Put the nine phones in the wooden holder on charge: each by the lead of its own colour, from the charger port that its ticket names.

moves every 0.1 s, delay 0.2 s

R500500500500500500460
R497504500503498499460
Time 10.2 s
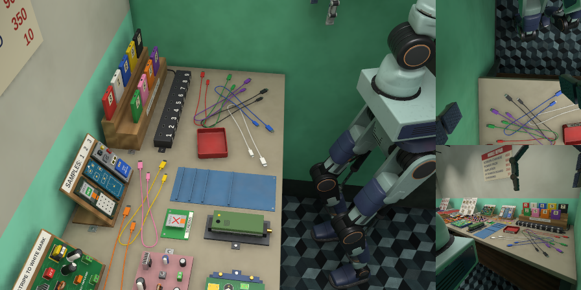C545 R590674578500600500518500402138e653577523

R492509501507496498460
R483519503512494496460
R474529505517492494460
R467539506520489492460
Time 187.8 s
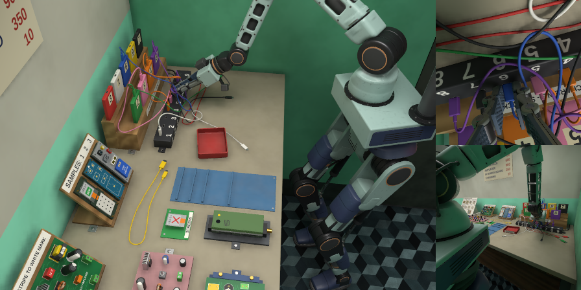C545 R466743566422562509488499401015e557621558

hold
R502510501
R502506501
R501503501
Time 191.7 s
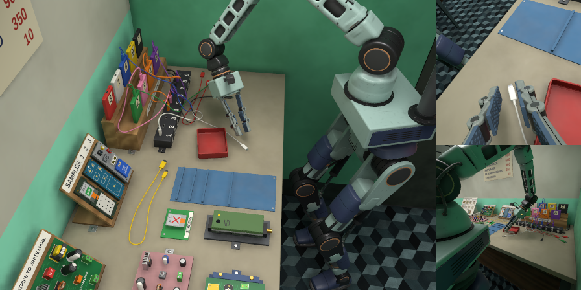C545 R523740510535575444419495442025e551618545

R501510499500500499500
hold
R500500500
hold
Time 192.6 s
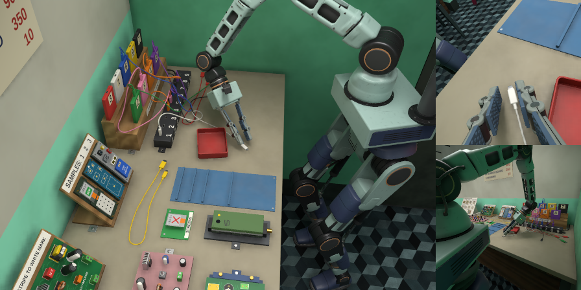C545 R524749507541570442418500442025e546627546

R499506500e499505503
R500506500e499505502
R500506500e498505501
R500506500e498504500
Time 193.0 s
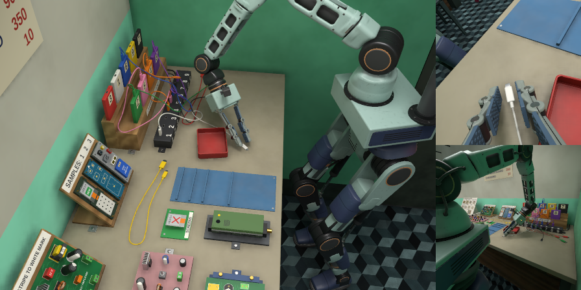C545 R523750507542570443420499440025e545630546

R500506500e498504500
R500506500e498504500
R500500500
hold
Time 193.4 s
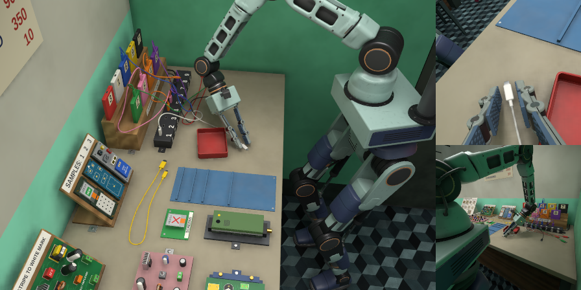C545 R523753507542570442420499441025e544632546

hold
hold
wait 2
R500501500501499499500
R500502500501499499475
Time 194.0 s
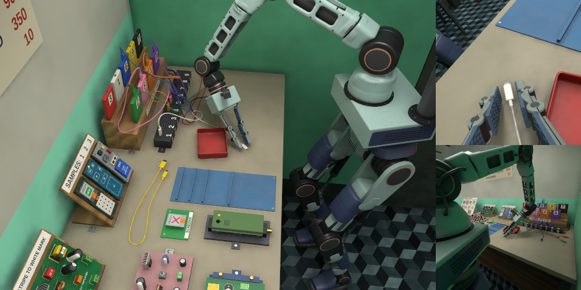C545 R523753507542571443420499441025e544631546

R500503500
hold
hold
R502502501
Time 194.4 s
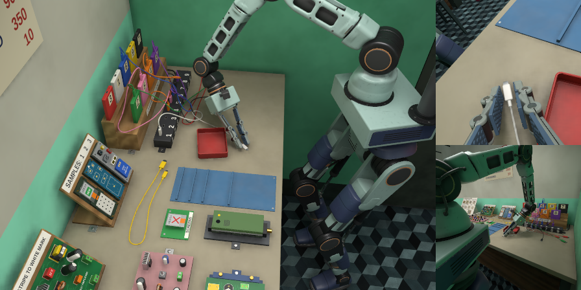C545 R523753507542571443420500440014e543632545

hold
R501501501
R501496501
R501490500
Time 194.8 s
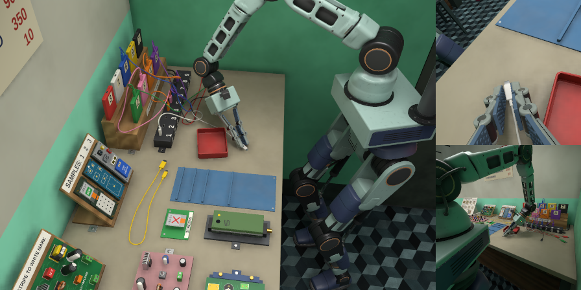C545 R523753507543571443420500440011e544632545

R500482499
R500479500
R500486500
R500495500
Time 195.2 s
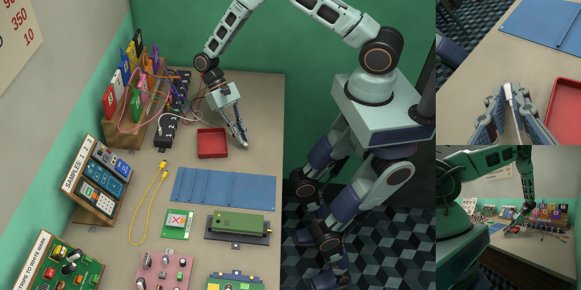C545 R523748507542571444420500440011e545628545

hold
hold
R499489501500500502500
R496477503501499505500
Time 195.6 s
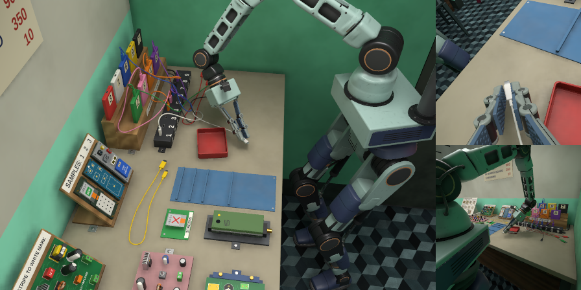C545 R523745507543571444420500440011e546626544

R489467510502499512500
R481464518503500519500
R474464524503500522500
R469467525503500523500
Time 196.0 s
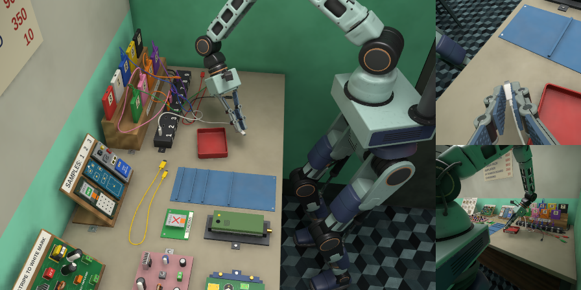C545 R520735510534577446421492439011e551617543

R465470525504500523500
R463472524506499523500
R460474521507499522500
R456477518508498522500
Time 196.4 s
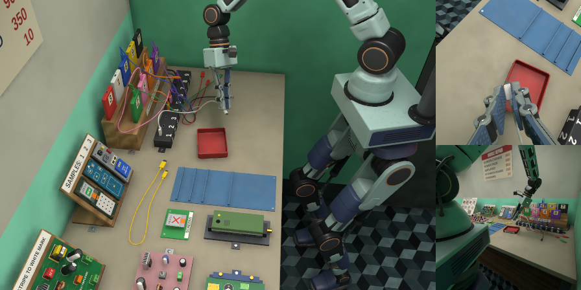C545 R507721521505587451428469438011e565602544

R454479516509498521500
R453480513510497519500
R452481511511497518500
R451482509513496518500
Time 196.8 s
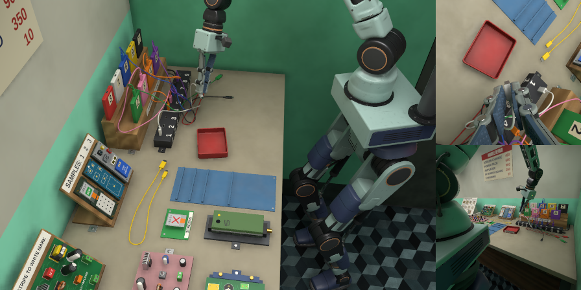C545 R488711529479590462442457431011e572596542

R452483508514495517500
R450482506514495516500
R451482505515495516500
R451481505516494516500
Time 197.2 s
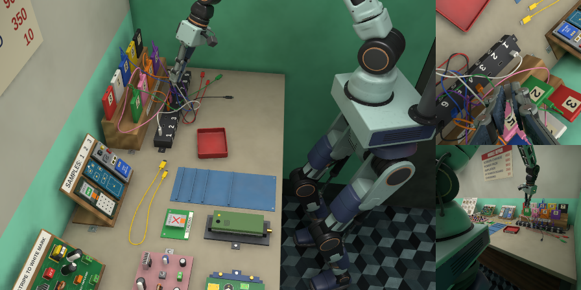C545 R467703533458588477458459419011e571596539

R452481505517493516500
R452481504518493515500
R452482503519493515500
R453485503520493515500
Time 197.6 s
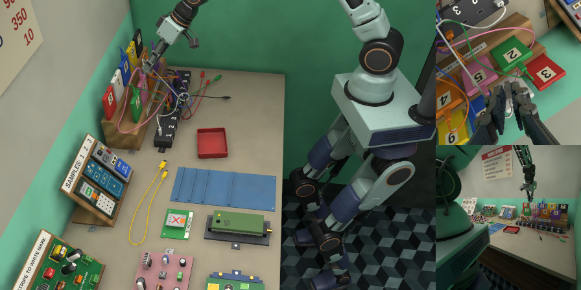C545 R446695535441580493474472407011e565597533

R460495502518494513500
R469505501514495510500
R481515501509497506500
R490520501504499503500
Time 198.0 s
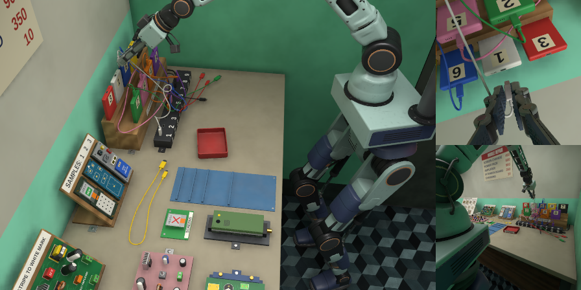C545 R427690537427568506487494401011e557602525

R497514501
R500505501
hold
hold
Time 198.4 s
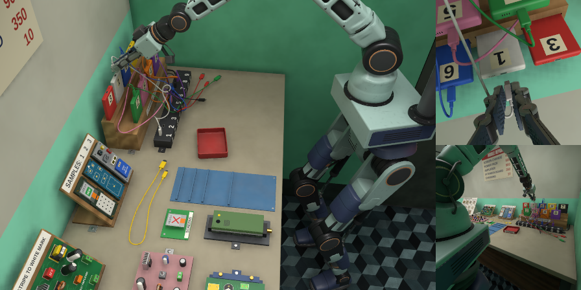C545 R423696537424564508489500401011e552607522

hold
hold
R500504501
R500507501500501500500
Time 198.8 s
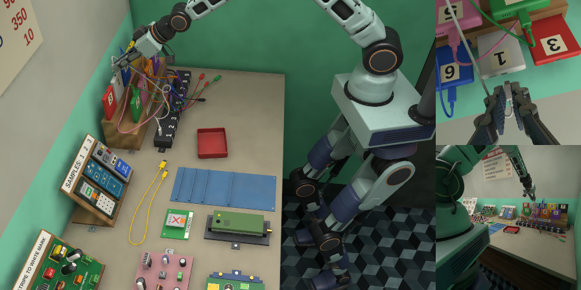C545 R423696537424564508489499401011e552607522

R500507501
R500505500
R500504500
R500504500
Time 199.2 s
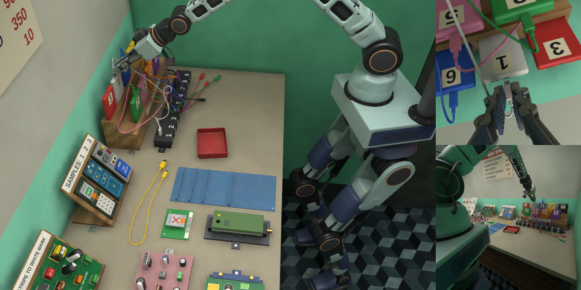C545 R423698537424564509488499401011e551608522

R500505500
R501508500
R501512500
R502516500
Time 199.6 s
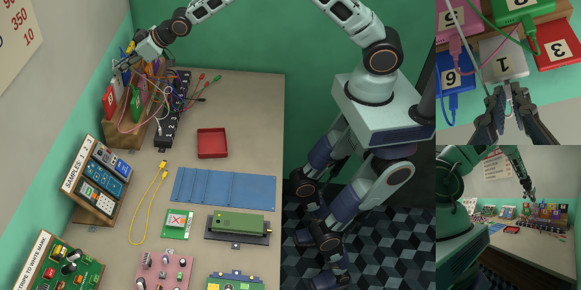C545 R423700538423563509488499401011e550609522

R502519500500500497500
R502521500
R502522500
R501523500
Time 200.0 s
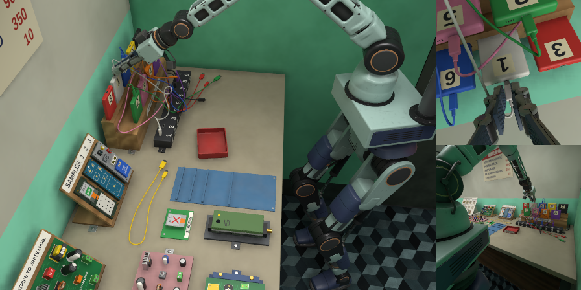C545 R423700538421561509488500401011e550609522

hold
R500519500
R500514500
R500510500
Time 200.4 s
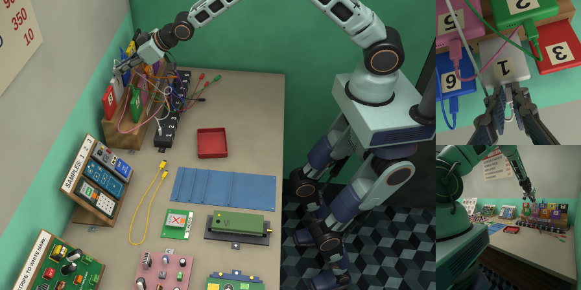C545 R424701538421561509488500401011e550609522

R499507500
R499504500
R499503500
hold
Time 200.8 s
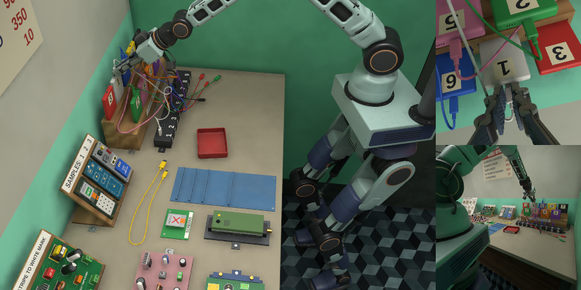C545 R423701538423563509488500401011e550609522

R500502500
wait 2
R500500500
R499498500500500498500
R499495500499500495500
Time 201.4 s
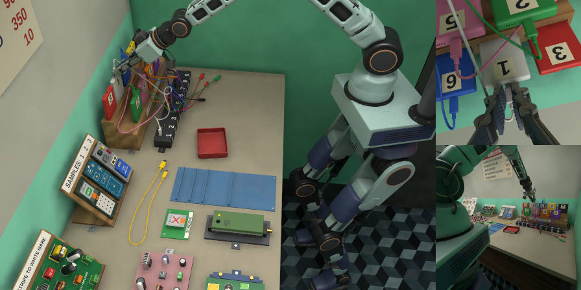C545 R423701538424564509488500401011e550609522

R498493499499500492500
R499493500499500489500
R499495499499499489500
R499497500499499494500
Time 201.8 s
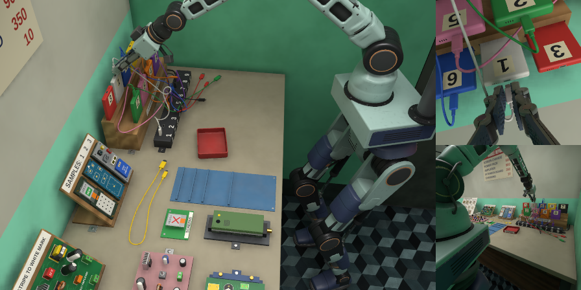C545 R423699538428569508488500401011e550609522

hold
hold
hold
hold
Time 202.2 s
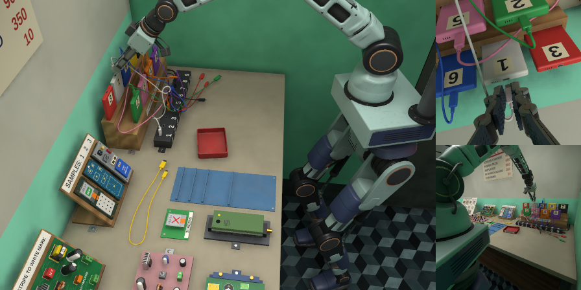C545 R423698537436576507489499401011e548611522

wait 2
R501501500500501499500
R502503500500501498500
R501504499500500498500
R501504500
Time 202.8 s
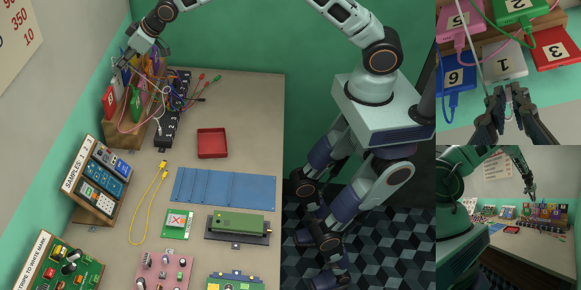C545 R423698538436577507488499401011e548611522

R500504500
R500504500
R500505500
R501507500
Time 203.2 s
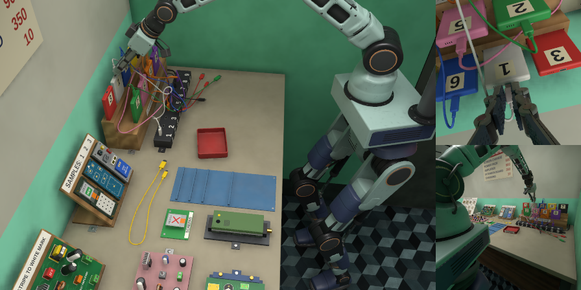C545 R423699537437578507488500401011e548612522

R501510500
R501514500
R501516500
R501515500
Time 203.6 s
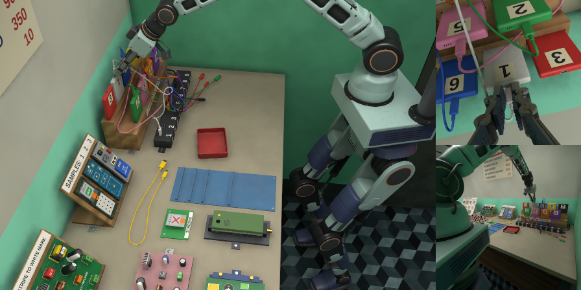C545 R423700537436577507488500401011e548612522

R501515500
R501517500
hold
R502516500
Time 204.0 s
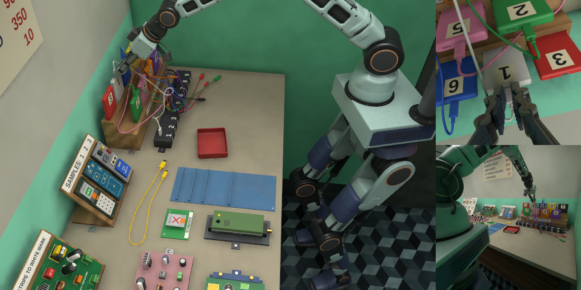C545 R423702537435576507488500401011e547613522

R501512500
R501508500
R500505500
R500502500
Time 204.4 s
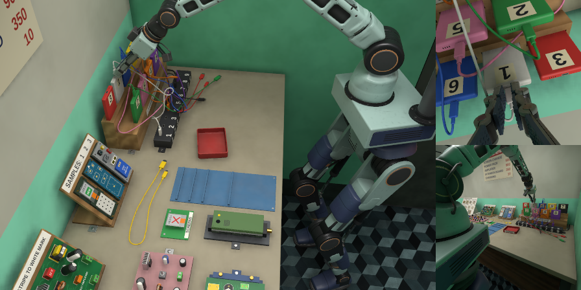C545 R423702537435576507488500401011e547613522

R500501500
R500500500
hold
hold
